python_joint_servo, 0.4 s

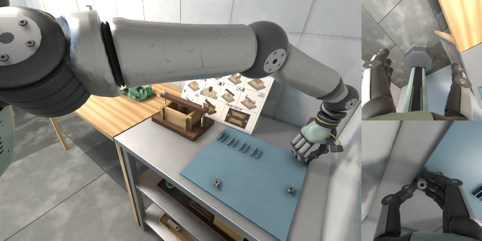R joints -49 97 -33 34 -15 61 8, 149 -903 28, 1 3 -100, 25 97 3, 17, tips 0 -18 145, 23 14 146, 0 18 147, -23 14 146. L joints 118 8 -109 99 -71 25 -90, 486 -12 189, 0 0 -100, 0 -100 0, 126, tips 0 76 145, 23 -74 147, 0 -74 147, -23 -74 147. Torso joints 717. Base. Camera -195 -368 483, 81 -19 -55, -22 -97 0
right.servo_j([-0.852, 1.699, -0.573, 0.592, -0.267, 1.072, 0.132])
right.gripper.move(0.017)
right.move_thumb(0.000, -0.018, 0.145)
right.move_index(0.023, 0.014, 0.146)
right.move_middle(0.000, 0.018, 0.147)
right.move_ring(-0.023, 0.014, 0.146)
left.servo_j([2.053, 0.142, -1.908, 1.721, -1.236, 0.433, -1.571])
left.gripper.move(0.126)
left.move_thumb(0.000, 0.076, 0.145)
left.move_index(0.023, -0.074, 0.147)
left.move_middle(0.000, -0.074, 0.147)
left.move_ring(-0.023, -0.074, 0.147)
torso.move(0.717)
base.move(0.000, 0.000, 0.000)

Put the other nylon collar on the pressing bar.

right.servo_j([-0.518, 1.741, -0.754, 0.678, -0.530, 1.009, -0.068])
right.gripper.move(0.001)
right.move_thumb(0.000, -0.010, 0.142)
right.move_index(0.023, 0.011, 0.145)
right.move_middle(0.000, 0.007, 0.143)
right.move_ring(-0.023, 0.011, 0.145)
left.servo_j([2.054, 0.144, -1.908, 1.723, -1.236, 0.432, -1.571])
